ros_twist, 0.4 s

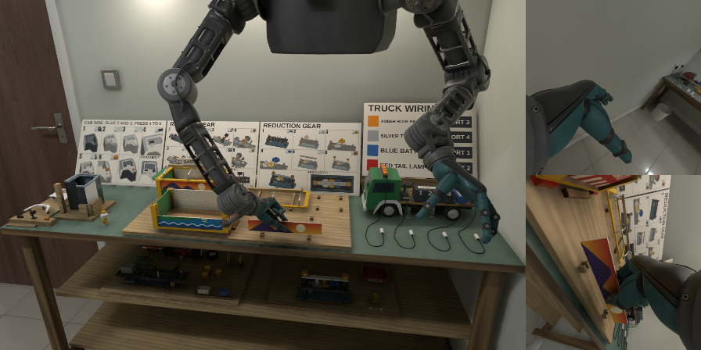R 120 -80 56, -32 64 -70, -92 -39 6, 0, tips 15 40 124, 24 54 125, 6 55 125, -10 41 57. L 323 398 281, 74 -8 -67, -1 -99 12, 96, tips 15 12 123, 21 -106 124, 4 -106 125, -13 -107 122. Base. Camera 1062 425 642, -80 -49 -36, -51 86 -3

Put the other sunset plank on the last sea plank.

right_twist: {linear: {x: 0.165, y: -0.121, z: 0.077}, angular: {x: -0.08, y: 0.17, z: 0.00}}
right_gripper: {position: 0.000}
right_thumb: {thumb_x: 0.000, thumb_y: 0.000, thumb_z: 0.000}
right_index: {index_x: 0.000, index_y: 0.000, index_z: 0.000}
right_middle: {middle_x: 0.000, middle_y: 0.000, middle_z: 0.000}
right_ring: {ring_x: 0.000, ring_y: 0.002, ring_z: -0.004}
left_twist: {linear: {x: 0.000, y: 0.000, z: 0.000}, angular: {x: 0.00, y: 0.00, z: 0.00}}
left_gripper: {position: 0.096}
left_thumb: {thumb_x: 0.000, thumb_y: 0.000, thumb_z: 0.000}
left_index: {index_x: 0.000, index_y: 0.000, index_z: 0.000}
left_middle: {middle_x: 0.000, middle_y: 0.000, middle_z: 0.000}
left_ring: {ring_x: 0.000, ring_y: 0.000, ring_z: 0.000}
cmd_vel: {linear: {x: 0.000, y: 0.000}, angular: {z: 0.000}}
